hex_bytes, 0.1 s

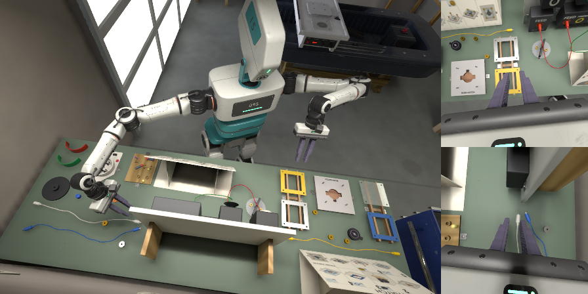R -357 1001 275, 38 92 -14, -23 -5 -97, 25. L 414 835 473, -3 90 -43, -100 0 6, 25. Base. Camera 1112, 5 85 53, 100 -6 0

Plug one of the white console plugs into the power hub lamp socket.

80081182B80F7F77F7CD6800800800800800800CE2800800800
